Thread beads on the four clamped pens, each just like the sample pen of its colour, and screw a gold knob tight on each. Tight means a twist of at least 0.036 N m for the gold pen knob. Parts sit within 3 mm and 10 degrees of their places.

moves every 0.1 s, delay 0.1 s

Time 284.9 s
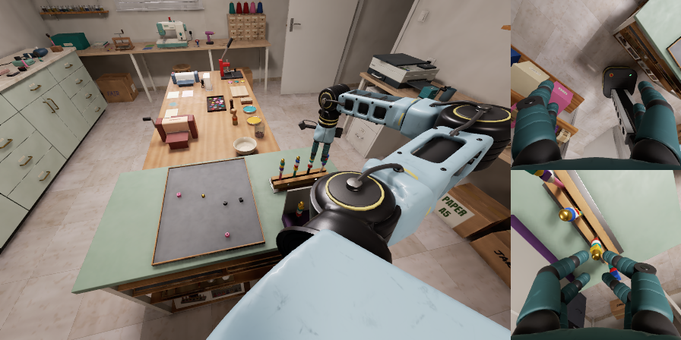C546 R560616381504600499527500596018t519483631i519517631m481517631r481483631e589548313 L381566215500600500558500581112t519566631i519434631m481434631r481566631e404539148 E446546

R500499504500465500500
R500499502500479500500
hold
hold
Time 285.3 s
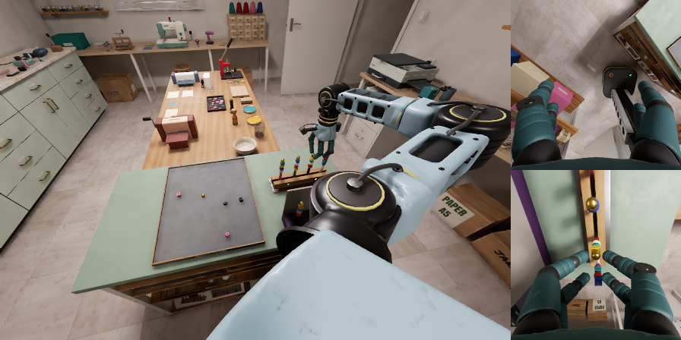C546 R560616383504600500481501598018t519483631i519517631m481517631r481483631e589548314 L381566215500600500558500581112t519566631i519434631m481434631r481566631e404539148 E446546

hold
hold
Rt500505500i500495500m500494500r500505500
R500500499
Rt500505500i500495500r500505500
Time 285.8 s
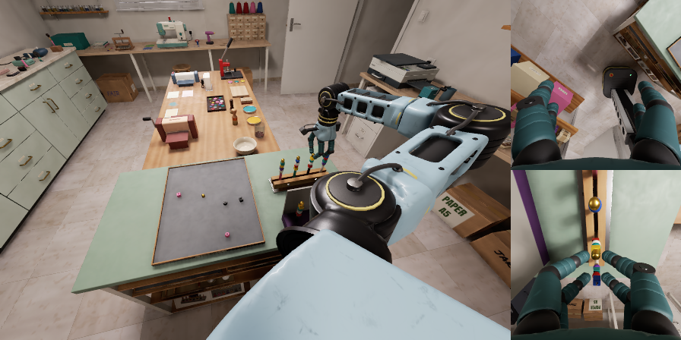C546 R560616384504600500478501598013t519486631i519515631m481514631r481485631e589548314 L381566215500600500558500581112t519566631i519434631m481434631r481566631e404539148 E446546

R501500498500502500500t500503498i500496498m500495498r500504498
R501500497500509500500t500506497i500491496m500491496r500509496
R501500496500519500500t500508496i500487494m500488494r500512494
R501499494501533500500t500508497i500487494m500490495e502501497
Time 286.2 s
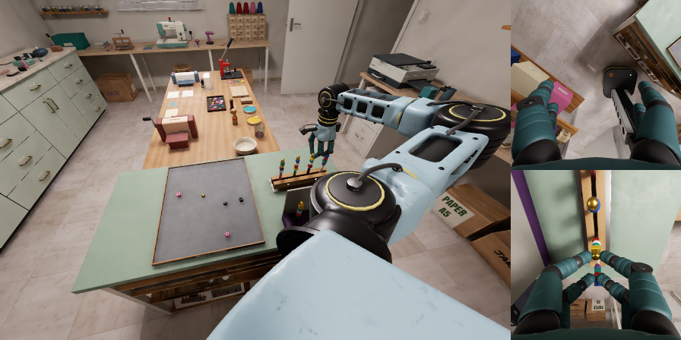C546 R560616383504600500484501599008t519488630i519512630m481507629r481493629e589548314 L381566215500600500558500581112t519566631i519434631m481434631r481566631e404539148 E446546

R500499492501545500500t500509497i500487495m500492496r500508497
R499499490500557500500r500508497
R497499489500564500500e502498496
R494499490500569500500e502499496
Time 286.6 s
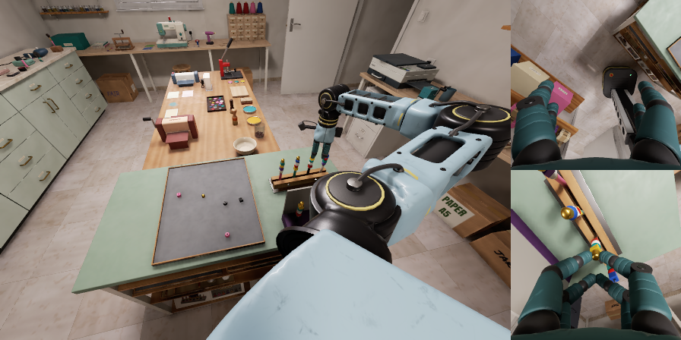C546 R560617381504600498540500592007t519489630i519512630m481506629r481494629e589548313 L381566215500600500558500581112t519566631i519434631m481434631r481566631e404539148 E446546

R493500491500570500500e501499498
R491499493500570500500e500499500
R490499495500570500500e499497501
R489500497500571500500e499498501
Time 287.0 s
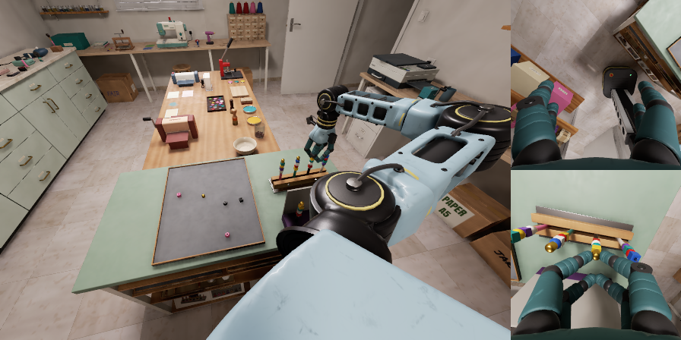C546 R557617378501600496595500531007t519489630i519512631m481506629r481494629e590547313 L381566215500600500558500581112t519566631i519434631m481434631r481566631e404539148 E446546

R490500499500571500500t500507497i500486494e498499503
R490499502500571500500e498501504
R491499504500570500500e497499505
R492500506500570500500e497499505
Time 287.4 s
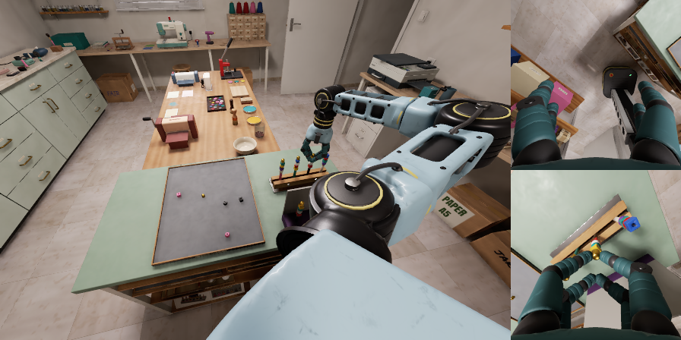C546 R553616379498600496586500449007t519489630i519512631m481506629r481494629e589547314 L382566215500600500558500581112t519566631i519434631m481434631r481566631e404539148 E446546

R494500507501570500500e496498506
R496500509500571499500e496499506
R498499509500571500500e497500505
R500499510500571500500e497500505
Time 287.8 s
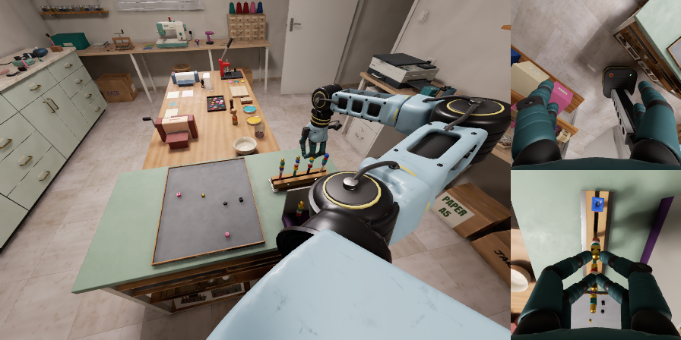C546 R551616382497600499518499402007t519488630i519512630m481506629r481494629e588546316 L381566215500600500558500581112t519566631i519434631m481434631r481566631e404539148 E446546

R502499509501570500500e497500505
R505500509500570500500
R507499508500570500500
R509499506500571500500
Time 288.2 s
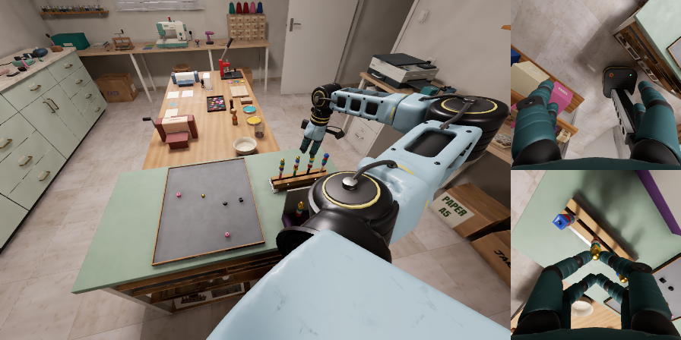C546 R552617385497600502437499422007t519488630i519512630m481506629r481494629e587546317 L381566215500600500558500581112t519566631i519434631m481434631r481566631e404539148 E446546

R510499504501571499500e499497501
R511499502501571499500e500499500
R511499499501570500500
R510500497500565500500
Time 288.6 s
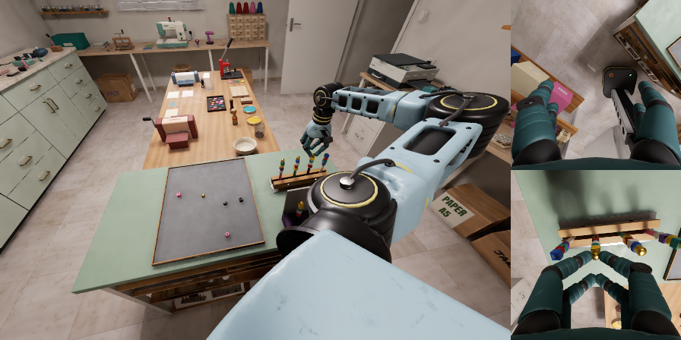C546 R555617387500600503400500497007t519488630i519512630m481506629r481494629e586545317 L381566215500600500558500581112t519566631i519434631m481434631r481566631e404539148 E446546

R509500496500558500500
R507499496500547500500
R505499496500535500500e501499498
R503500497500521500500e501501499
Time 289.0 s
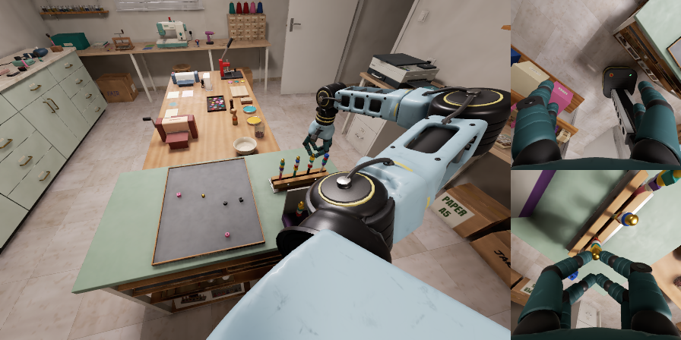C546 R558617386502600502420500560007t519488630i519512630m481506629r481494629e586543317 L381566215500600500558500581112t519566631i519434631m481434631r481566631e404539148 E446546

hold
hold
hold
hold
R500499499500498500500t500504498i500493497m500496498r500504498
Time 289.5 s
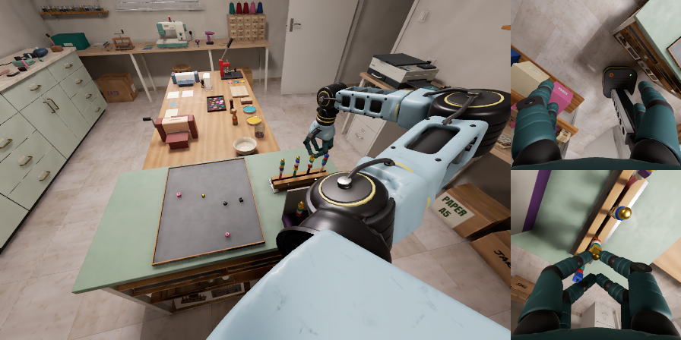C546 R559617386503600502428501569007t519488630i519512630m481506629r481494629e587543317 L381566215500600500558500581112t519566631i519434631m481434631r481566631e404539148 E446546

R500499499500496500500t500501500i500499500m500499500r500499500
R499499500500488500500t500498500i500502500m500502500r500498500
R498500501501479500500t500496500i500504500m500504500r500496500
R496500502501466500500
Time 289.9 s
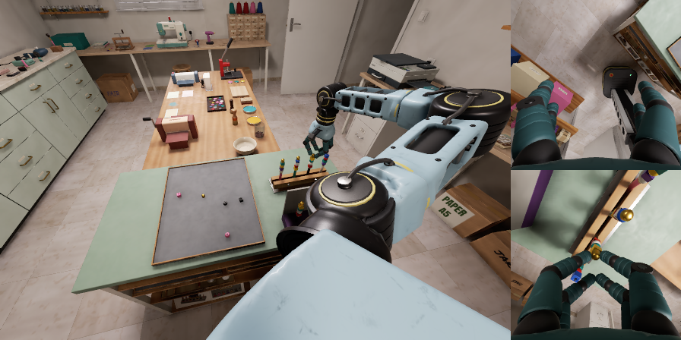C546 R558617386502600502422501563011t519486631i519513631m481507629r481492629e587543317 L381566215500600500558500581112t519566631i519434631m481434631r481566631e404539148 E446546

R494499502500455500500i500502500m500504500r500497500e499505503
R492499501500444500500i500501500m500505501r500495501e500506502
R490499500500436500500m500506502r500495502e500507502
R490499498500432500500i500501501r500495502
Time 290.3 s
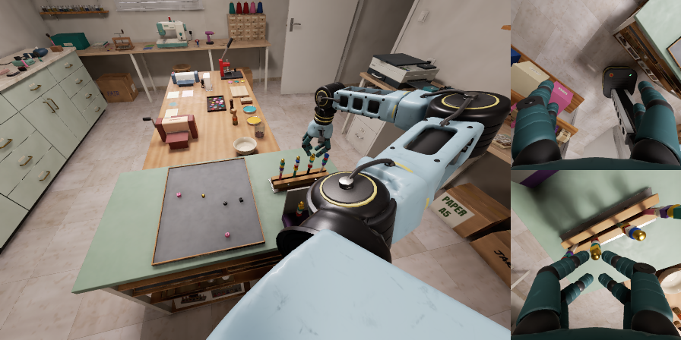C546 R556617387501600503401500512016t519484631i519516631m481512629r481487629e586545317 L382566215500600500558500581112t519566631i519434631m481434631r481566631e404539148 E446546

R490499496500431500500i500501500
R491499493500430501500i500501500m500502500
R492499492500430501500m500502500e502504498
R494499490500430500500e502504498
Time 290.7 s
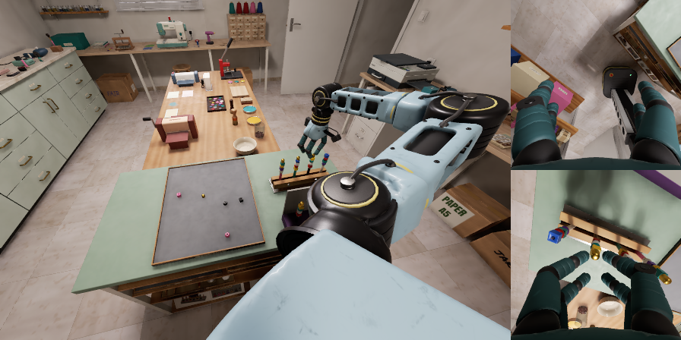C546 R552617386498600502425500434017t519484631i519517631m481516631r481484631e586545317 L382566215500600500558500581112t519566631i519434631m481434631r481566631e404539148 E446546

R496499489500430500500t500499500e502504498
R498499488500430500500e503502496
R500499488500430500500e504502494
R502499488500430500500e503500495
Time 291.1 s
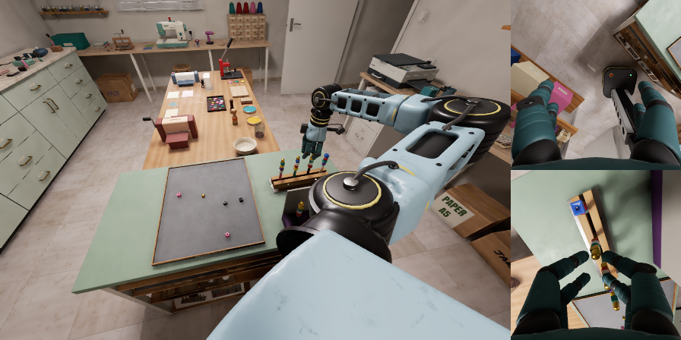C546 R551617382497600500500500400018t519483631i519517631m481517631r481484631e587547316 L382566215500600500558500581112t519566631i519434631m481434631r481566631e404539148 E446546

R505499489500430500500e503501495
R507499490500430500500e503501495
R509499492500430500500e503501495
R510499494499430500500e502501497
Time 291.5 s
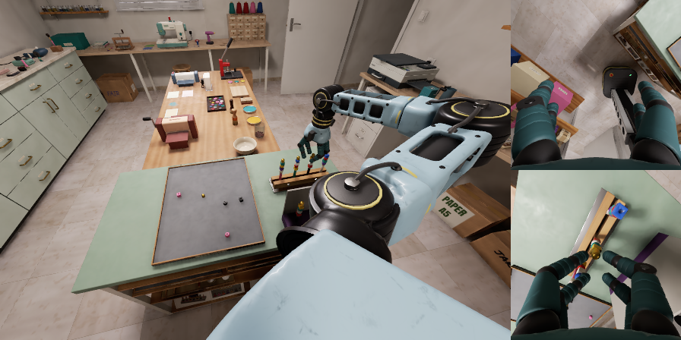C546 R552616379498600498576500434018t519483631i519517631m481517631r481484631e589547314 L382566215500600500558500581112t519566631i519434631m481434631r481566631e404539148 E446546

R511499496499430500500e502501497
R511499498500430501500e502502497
R511499500500430501500e502502497
R511499502500430500500e501503499
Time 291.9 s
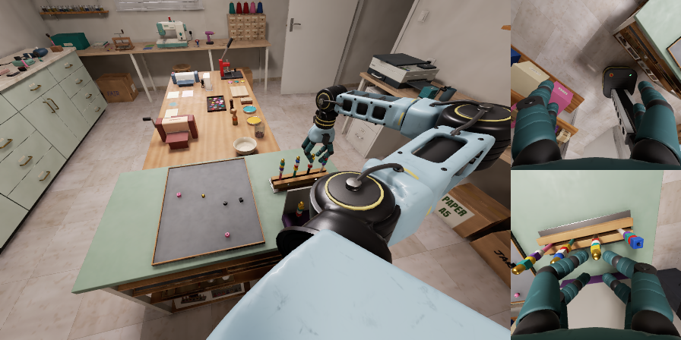C546 R556616378500600496599500514018t519483631i519517631m481517631r481484631e589547313 L381566215500600500558500581112t519566631i519434631m481434631r481566631e404539148 E446546

R510499504500430500500
R508500506500430500500
R506500508500431500500
R504499508500435500500e498503504
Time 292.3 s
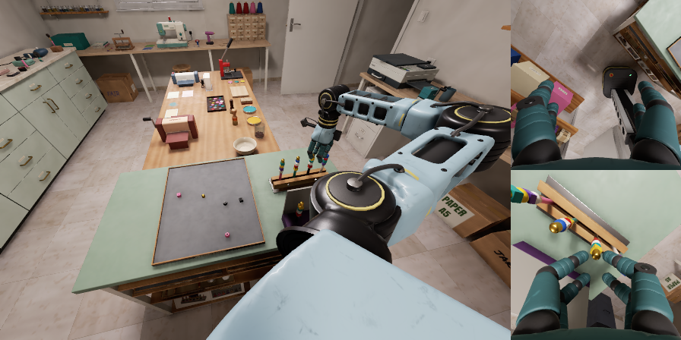C546 R559617380503600498555500583018t519483631i519517631m481517631r481484631e590548313 L381567215500600500558500581112t519566631i519434631m481434631r481566631e404539148 E446546

R503499508500442500500e499503502
R502499506500453500500e499503502
R501499504500465500500e499502502
R500499502500479500500
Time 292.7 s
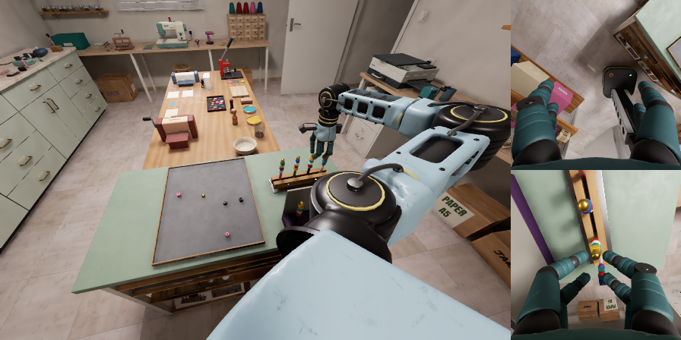C546 R560616383504600500491500600018t519483631i519517631m481517631r481484631e589548314 L381566215500600500558500581112t519566631i519434631m481434631r481566631e404539148 E446546

hold
hold
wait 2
R501500499t500504500i500496500m500496500r500505500
R501501499
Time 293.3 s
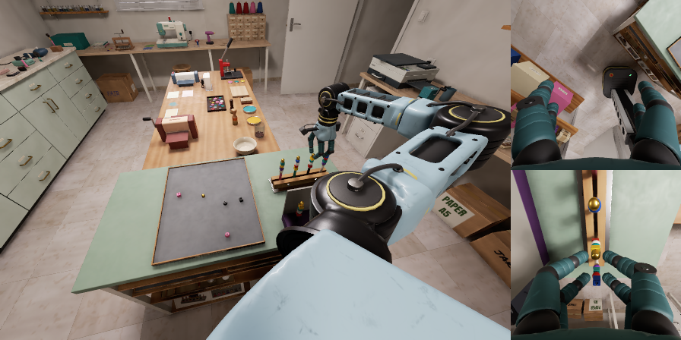C546 R560616384504600500479500598018t519483631i519517631m481517631r481484631e589549314 L381566215500600500558500581112t519566631i519434631m481434631r481566631e404539148 E446546

Rt500504500i500496500
R501500498500501500500i500499500r500501500
R501499497500509500500t500502499i500495498m500496499r500505498
R501499496500519500500t500506498i500490496m500491497r500510496
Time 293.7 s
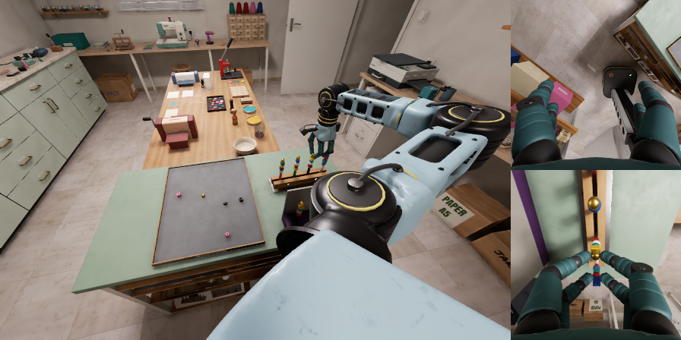C546 R560617384504600500479500598011t519487631i519513631m481514631r481488631e589549314 L381566215500600500558500581112t519566631i519434631m481434631r481566631e404539148 E446546

R501499494500533500500t500508497i500486494m500488495r500513494
R500499491501545500500e502500497
R498499489501557500500t500509497i500487495m500492497r500508497e503500495
R496499489500564500500m500492497e502499496
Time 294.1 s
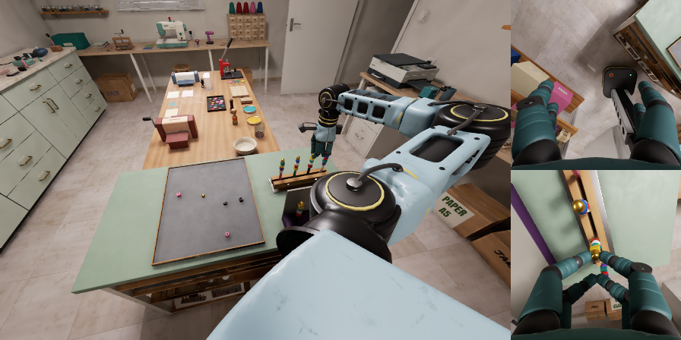C546 R560617382504600499513500599008t519488630i519511630m481507628r481495628e589548314 L382566215500600500558500581112t519566631i519434631m481434631r481566631e404539148 E446546

R494499490500569500500t500508497e501499498
R493499491500570500500i500486494
R491499493500571500500
R490499495500570500500e499497501
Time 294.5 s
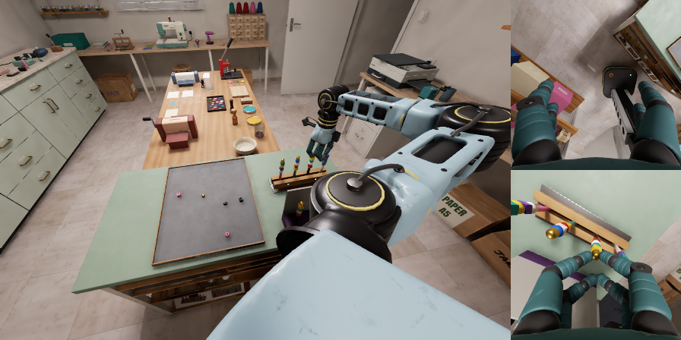C546 R558617379502600497580500559007t519489630i519512631m481507629r481495629e590548313 L381566215500600500558500581112t519566631i519434631m481434631r481566631e404539148 E446546

R490499497500570500500e499501502
R490499500500570500500
R490499502500571500500
R491499504500571500500
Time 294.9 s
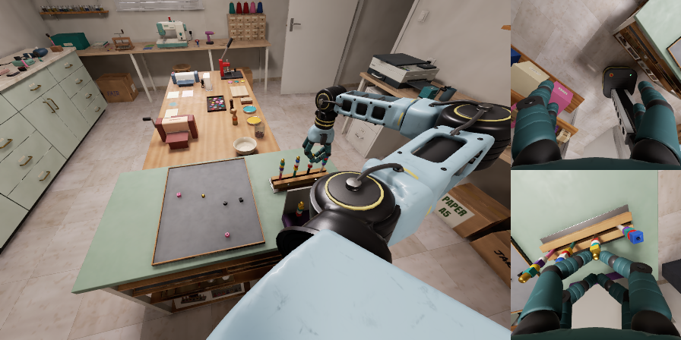C546 R554617378499600496598500479007t519489630i519512631m481507629r481495629e589547313 L381566215500600500558500581112t519566631i519434631m481434631r481566631e404539148 E446546

R492499506501571500500e497500505
R494499507501570499500e497501505
R496499509500570500500e497501505
R498499510500571500500e496499506
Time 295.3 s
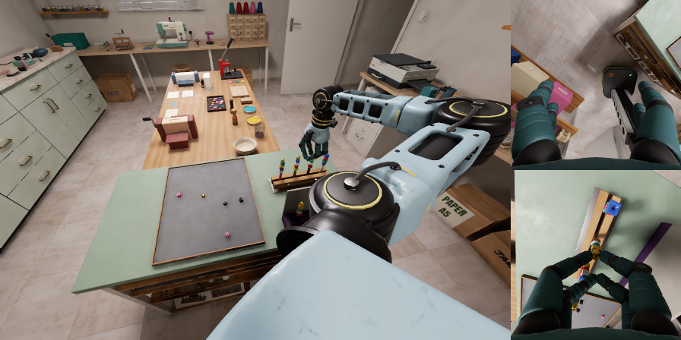C546 R551617380497600498547500412007t519489630i519512631m481507629r481495629e588547315 L382566215500600500558500581112t519566631i519434631m481434631r481566631e404539148 E446546

R500499510500571500500e497498504
R503499509500571500500e497498504
R505499509500570500500e498500503
R507499507500570499500
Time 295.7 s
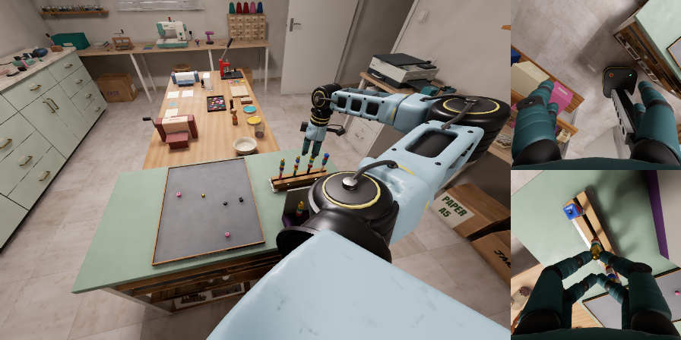C546 R551617384497600501464499407007t519488630i519512631m481507629r481495629e587546317 L382566215500600500558500581112t519566631i519434631m481434631r481566631e404539148 E446546

R508499506501570499500
R510499504501571499500
R511499502501571500500e500496499
R511499499500570500500e501498498
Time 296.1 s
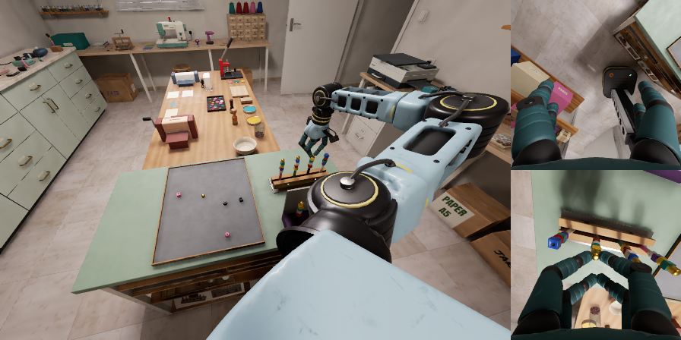C546 R554617387499600503406500465007t519488630i519512631m481507629r481495629e586545317 L382566215500600500558500581112t519566631i519434631m481434631r481566631e404539148 E446546

R511499497500565500500e501498498
R509499496500558500500e501497498
R507499496500547500500e501498498
R505499496500535500500
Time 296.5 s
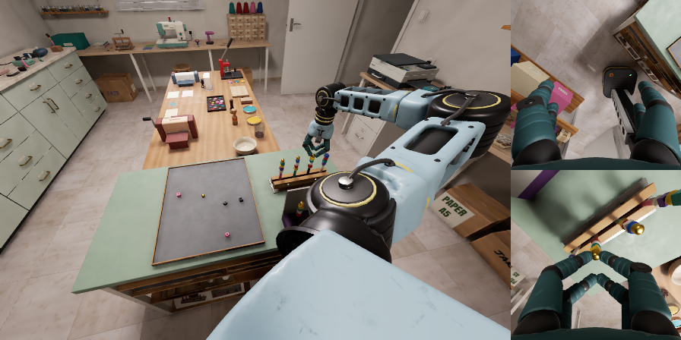C546 R558617387502600503410500543007t519488630i519512631m481507629r481495629e587544317 L381566215500600500558500581112t519566631i519434631m481434631r481566631e404539148 E446546

R503499497500521500500
hold
hold
hold
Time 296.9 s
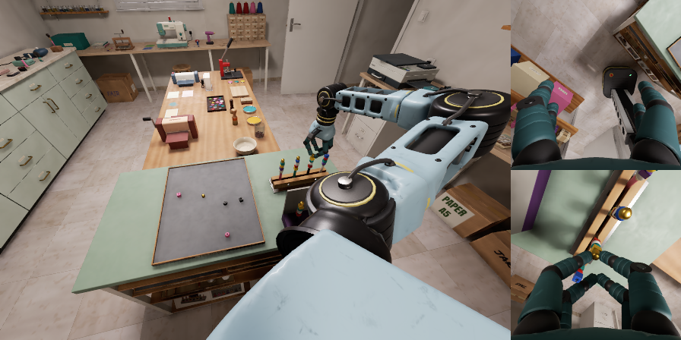C546 R559617386502600502428500569007t519488630i519512631m481507629r481495629e587544316 L381566215500600500558500581112t519566631i519434631m481434631r481566631e404539148 E446546

hold
R500499499500498500500t500504498i500493497m500496498r500504498
R500499499500496500500t500499500i500499500m500501500r500501500
R499499500500488500500t500498500i500502500m500502500r500498500
R498499501500479500500t500497500i500504500m500504500r500496500
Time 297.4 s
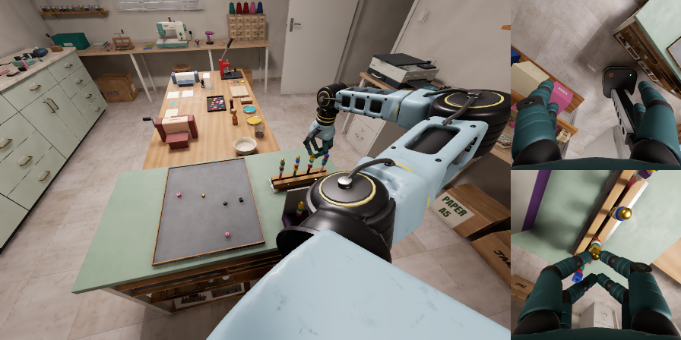C546 R559617386502600502427500568009t519487630i519512631m481508629r481495629e587543316 L381566215500600500558500581112t519566631i519434631m481434631r481566631e404539148 E446546

R496499501500466500500
R494499502500454500500m500502500
R492500501500443500500m500503501r500494501e499505503
R490500500500435501500t500499500i500501500m500504501r500493501e500507502
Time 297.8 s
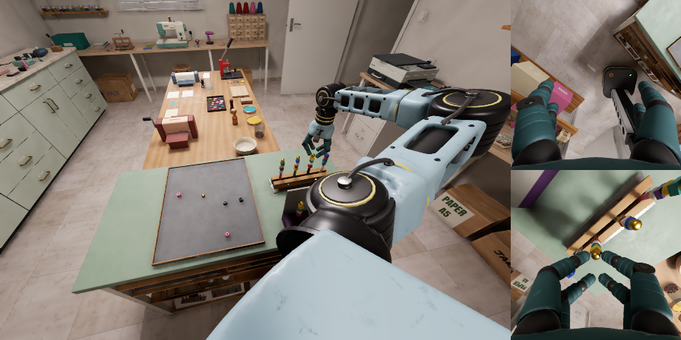C546 R557617387502600503407501538015t519484630i519516631m481512629r481492629e586544317 L382566215500600500558500581112t519566631i519434631m481434631r481566631e404539148 E446546

R490499498500431501500m500504501r500493501e501506500
R490499496500430500500m500503501r500496501e500504501
R491499493501429500500i500501500m500502501e501502499
R492499491500429500500r500499501e502504498
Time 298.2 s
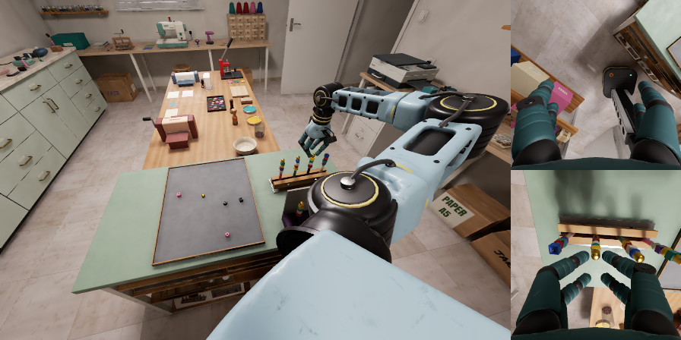C546 R554617387499600503409500459017t519484631i519516631m481515630r481485630e586546317 L382566215500600500558500581112t519566631i519434631m481434631r481566631e404539148 E446546

R494499490500429501500t500499501r500499501
R496499489500429501500m500501500
R499499489500429500500
R501499488500429500500e504502494
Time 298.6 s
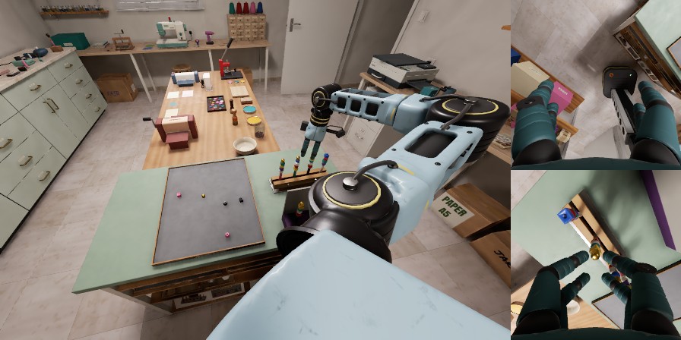C546 R551617384497600501472500404018t519483631i519517631m481516631r481483631e587546317 L382567215500600500558500581112t519566631i519434631m481434631r481566631e404539148 E446546

R503499488500429500500e504503494
R505499489500429500500e504503494
R507499490500429500500e503501495
R508499492500429500500e503501495
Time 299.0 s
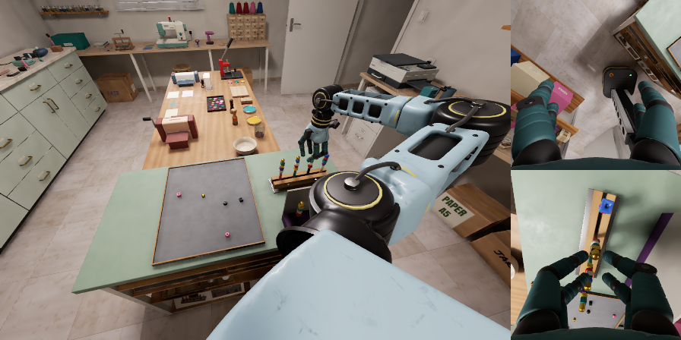C546 R552616380497600498554500416019t519482631i519517631m481517631r481483631e588547315 L382566215500600500558500581112t519566631i519434631m481434631r481566631e404539148 E446546

R510499494499429500500e502502497
R511499496499429501500e502501497
R512499499500429501500e502501497
R512500501500429500500e501500498
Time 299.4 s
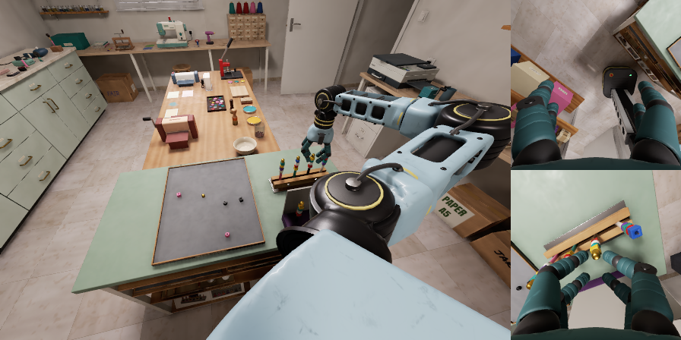C546 R555616378500600496599500487019t519482631i519517631m481517631r481483631e589547313 L381566215500600500558500581112t519566631i519434631m481434631r481566631e404539148 E446546

R511500503500429500500e500501500
R509499504500430500500e500501500
R507499506500435500500e500504501
R505499506500441500500
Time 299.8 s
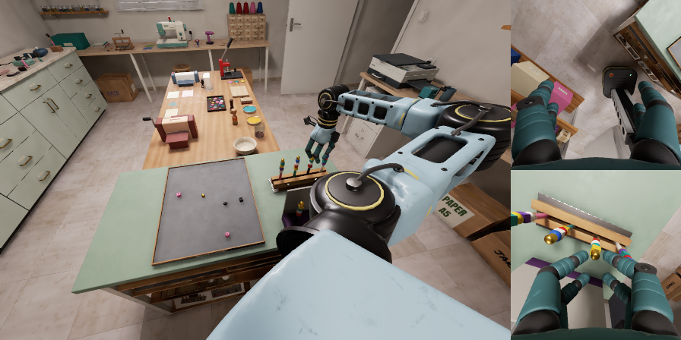C546 R559616379502600497575500566019t519482631i519517631m481517631r481483631e590547313 L381566215500600500558500581112t519566631i519434631m481434631r481566631e404539148 E446546

R504499506500452500500
R503499504500464500500
R502499502500479500500
hold
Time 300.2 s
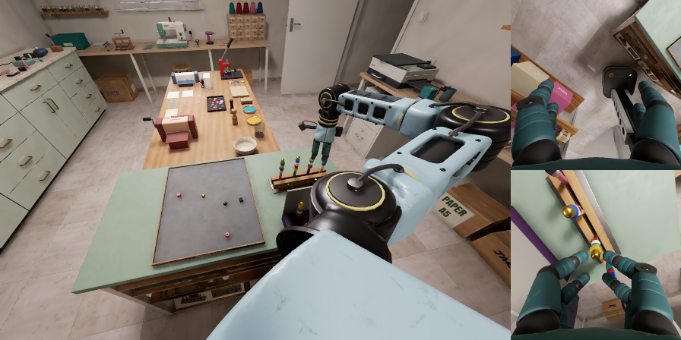C546 R560616382504600499522500598019t519482631i519517631m481517631r481483631e589548313 L381566215500600500558500581112t519566631i519434631m481434631r481566631e404539148 E446546

hold
hold
hold
R500500499t500506499i500496500m500496500r500505499
Rr500505499
